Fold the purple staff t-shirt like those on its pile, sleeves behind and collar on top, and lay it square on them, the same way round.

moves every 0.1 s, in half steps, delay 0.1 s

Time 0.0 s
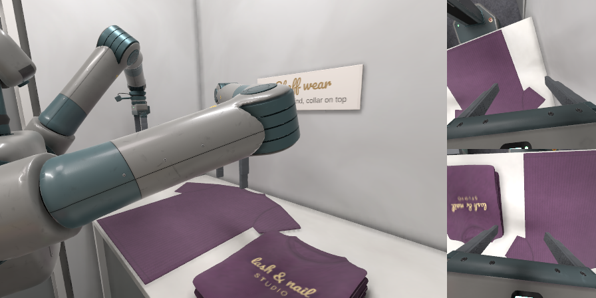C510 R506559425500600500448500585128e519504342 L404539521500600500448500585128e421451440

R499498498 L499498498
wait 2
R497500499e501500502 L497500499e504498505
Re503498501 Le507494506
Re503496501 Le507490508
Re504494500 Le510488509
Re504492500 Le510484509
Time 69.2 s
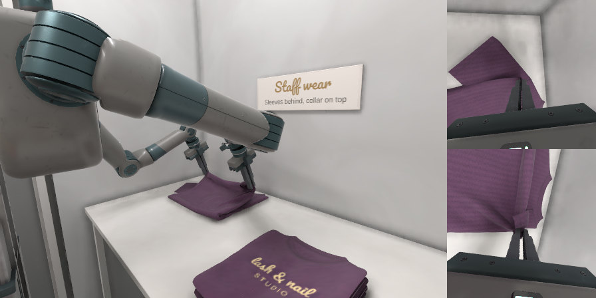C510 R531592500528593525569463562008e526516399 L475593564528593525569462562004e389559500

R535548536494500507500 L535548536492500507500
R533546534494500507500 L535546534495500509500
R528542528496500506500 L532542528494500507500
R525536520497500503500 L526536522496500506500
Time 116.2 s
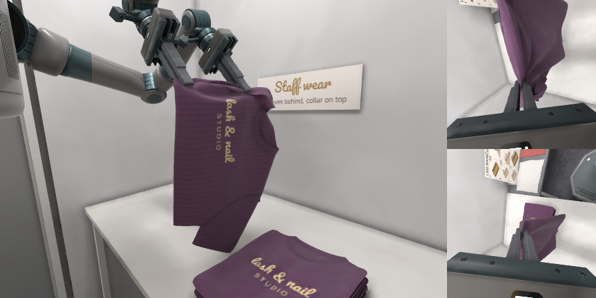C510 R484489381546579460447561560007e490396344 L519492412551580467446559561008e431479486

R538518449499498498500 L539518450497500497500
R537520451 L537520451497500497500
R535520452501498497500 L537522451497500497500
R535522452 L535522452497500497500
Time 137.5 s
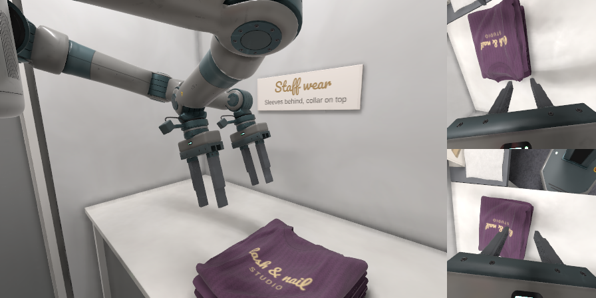C510 R495560381519596479436528572070e513468322 L530559419523594474438534570049e441479476

R563504454511500506500
R569504456513500506512
R571504461513500506500
R571506468514500508511
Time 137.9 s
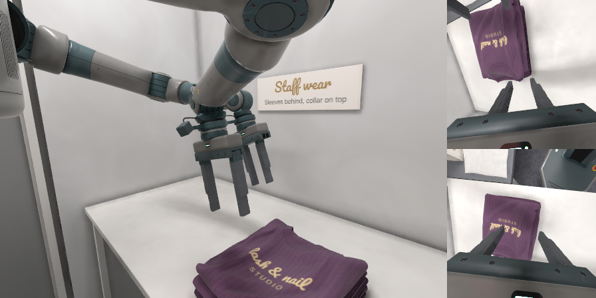C510 R506561373515598486435521573095e516467307 L530559419523594474438534570049e441479476

R568506476514500508500
R565508481513500506506
R565510485511500506500
R567514491510500505506
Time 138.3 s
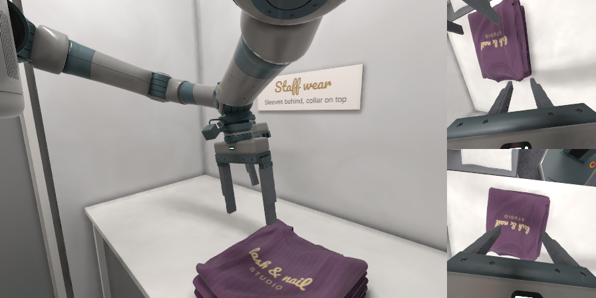C510 R517562369511599493435512575112e516467295 L530559419523594474438534570049e441479476

R570518498509500505500
R574520508509500505505
R575524516509500505500
R574524518509500505503
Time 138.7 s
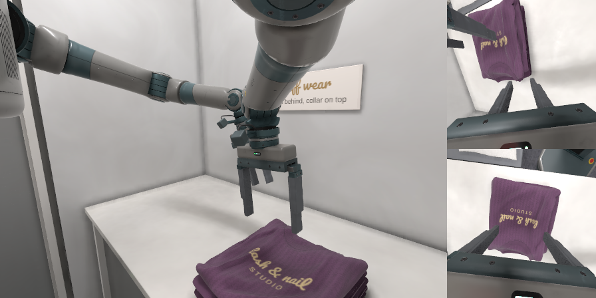C510 R529565369507600498434506575123e516469291 L530559419523594474438534570049e441479476

R564524522508500503500
R556520521507500502500
R541516518507500502500
R529510512
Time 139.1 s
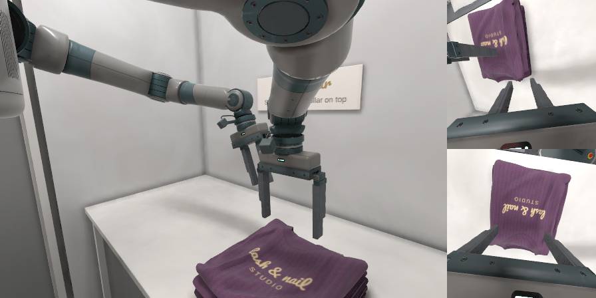C510 R540570373504600502434501575126e516472294 L531560419523594474438534570049e441479476

R516506507
hold
hold
R498498501
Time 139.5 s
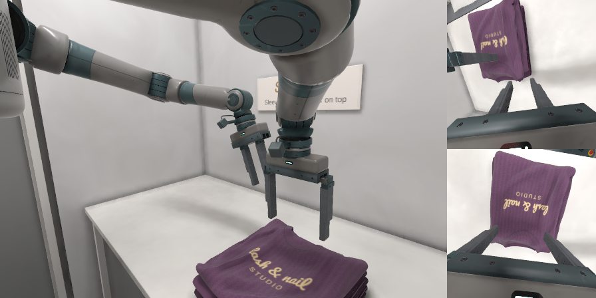C510 R543571374504600504434500575126e515473295 L530559419523594474438534571049e441479476

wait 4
R496496501
hold
hold
hold
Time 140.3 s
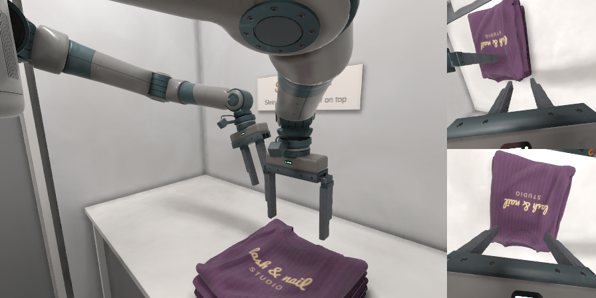C510 R543571374504600504434500575126e515473295 L530559419523594474438534570049e441479476

hold
R497500499
R497504499
R497510499
R498512501
R498514501
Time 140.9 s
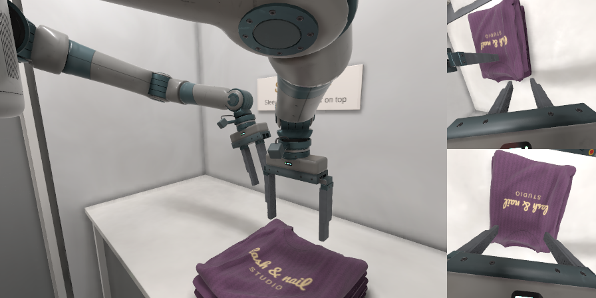C510 R543572374504600504434500575126e515474296 L530559419523594474438534570049e441479476

R498512501
R498512501
R498512501
R496514500
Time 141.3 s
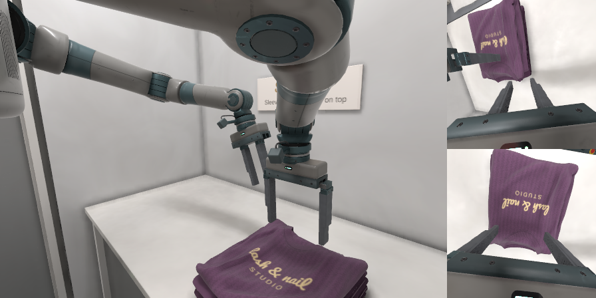C510 R543574375504600504434500575126e515475296 L530559419523594474438534570049e441479476

R496514500
R496514500
R498512501
R498512501
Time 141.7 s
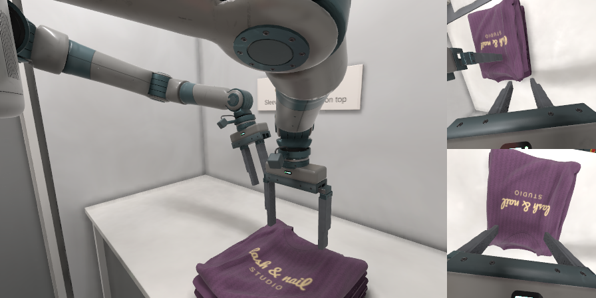C510 R543577375504600504434500575126e514477297 L530559419523594474438534570049e441479476

R498512501
R498512501
R498512501
R496512500
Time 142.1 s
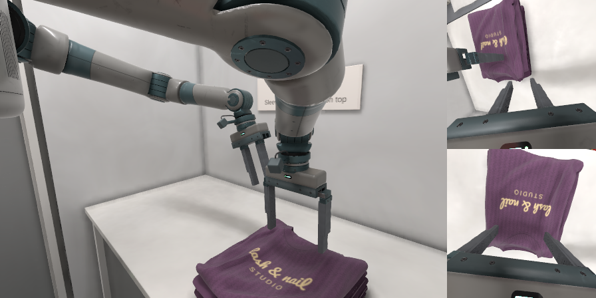C510 R543579375504600504434500575126e514478298 L530559419523594474438534570049e441479476

R496514500
R496514500
R497514499
R497512499
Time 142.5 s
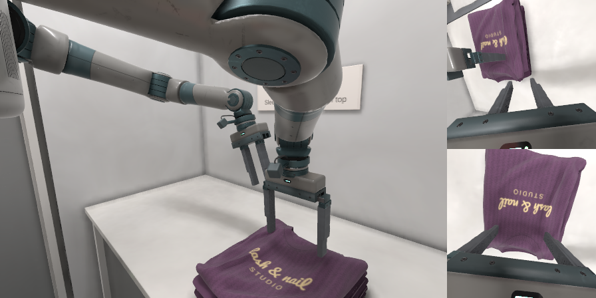C510 R543582375504600504434500575126e514480299 L530559419523594474438534570049e441479476

R498512501
R498512501
R498512501
R498512501
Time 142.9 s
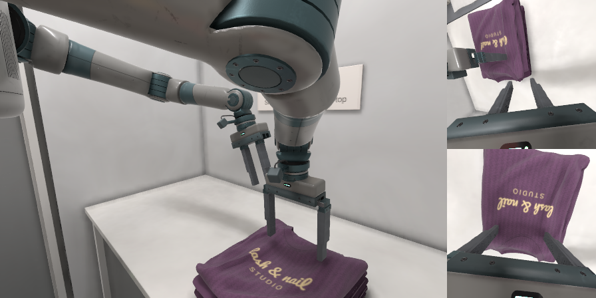C510 R543584375504600504434500575126e513481299 L530559419523594474438534570049e441479476

R496514501
R496514501
R496514500
R497512499
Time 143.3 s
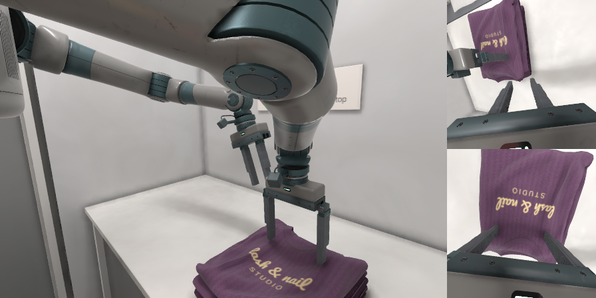C510 R543587376504600504434500575126e513483300 L530559419523594474438534570049e441479476

R497512499
R498512501
R498512501
R498512501
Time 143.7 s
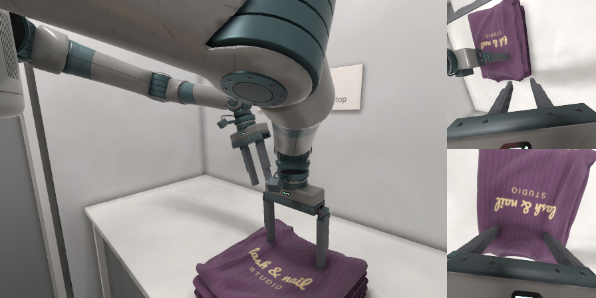C510 R543589376504600504434500575126e512484301 L530559419523594474438534570049e441479476

R497512499
R497510499
hold
hold
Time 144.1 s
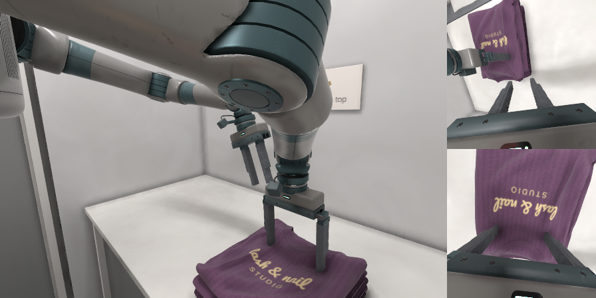C510 R543591376504600504434500575126e511486302 L530559419523594474438534570049e441479476

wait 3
R497500499
R497502499
R497504499
R498506501
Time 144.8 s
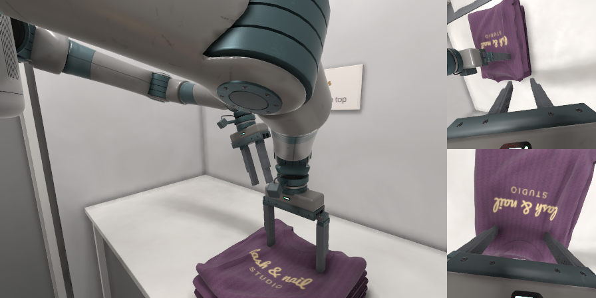C510 R543592376504600504434500575126e511486302 L530559419523594474438534570049e441479476

R498506501
R498506501
R497506499
R497506499
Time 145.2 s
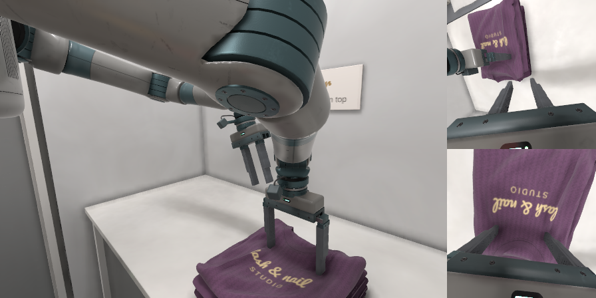C510 R543593376504600504434500575126e511487303 L530559419523594474438534570049e441479476

hold
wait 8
R497496499
R497492499
R497484499
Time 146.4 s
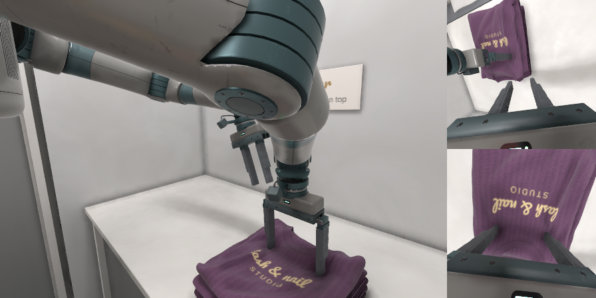C510 R543594376504600504434500575126e511487303 L530559419523594474438534570049e441479476

R497472499
R497460499498498501500
R497446497
R495436498
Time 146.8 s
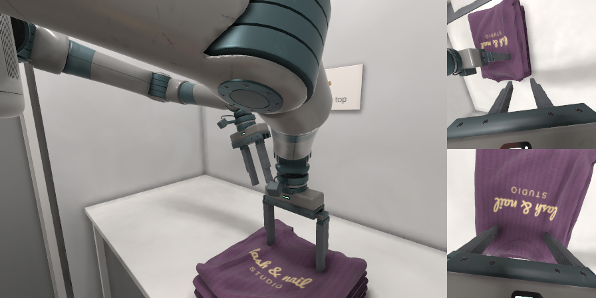C510 R543591376504600504434500575126e512485302 L530560419523594474438534570049e441479476

R494428496
R491424495
R488424492
R485424489499500503500
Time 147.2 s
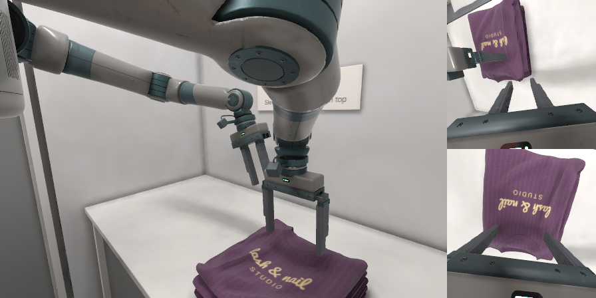C510 R542580376504600503434500575126e514479299 L530559419523594474438534570049e441479476

R480426486
R476430483
R476438483
R476448483498500501500
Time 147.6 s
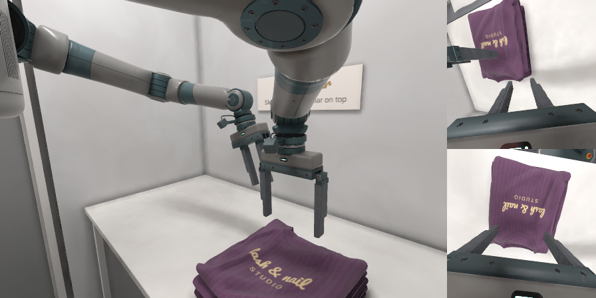C510 R540568374503600503434500575126e515472294 L530559419523594474438534570049e441479476

R482458488
R484470491
hold
hold
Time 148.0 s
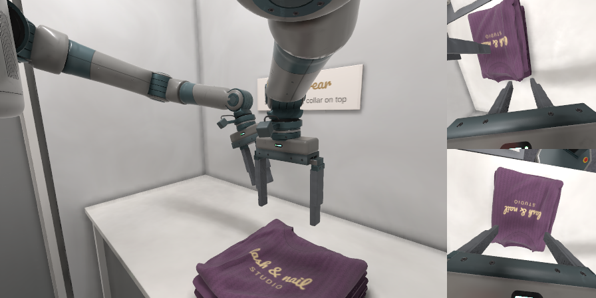C510 R537561371503600502434500575126e516468290 L530559419523594474438534570049e441479476

hold
hold
R493494498 L489496504501500502503
R487490499 L481492512503500501510
R476482499499500503500 L468486523503500503500
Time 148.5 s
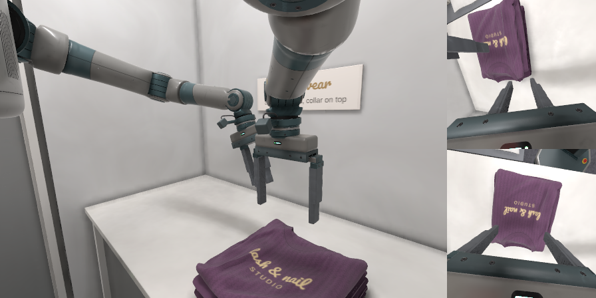C510 R536560371503600502434500575126e516467290 L530559419523594475438534571050e441479476

R465476499 L455482533506500504511
R452470499 L441476547507500506500
R444464498 L428474556507500508513
R437460499 L420470564510500509500
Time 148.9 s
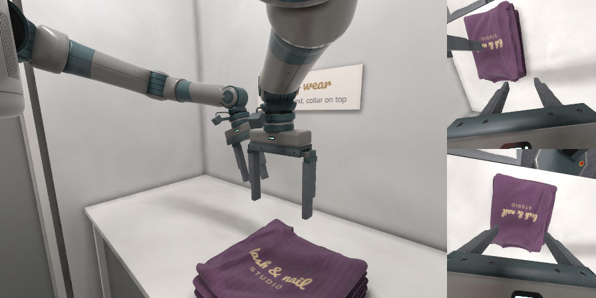C510 R531557371502600502434500575126e516466289 L524557424521595477437531571070e437477481

R435456500 L414468566510500509512e451466551
R434456500499500503500 L412466567511500511500e449462550
R433456498 L413466568511500511512e446462549
R433456498 L411466569511500511500e445468545
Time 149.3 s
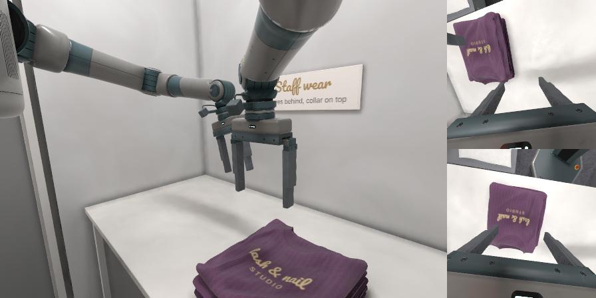C510 R521550371502600502434500575126e517462287 L511552434517597482436524573095e428472490

R435456498499500503500 L413466568511500511511e442468544
R435458498 L412466567509500512500e444472539
R437460499497500503500 L417468563508500510507e442470538
R444464498 L425472555508500510500
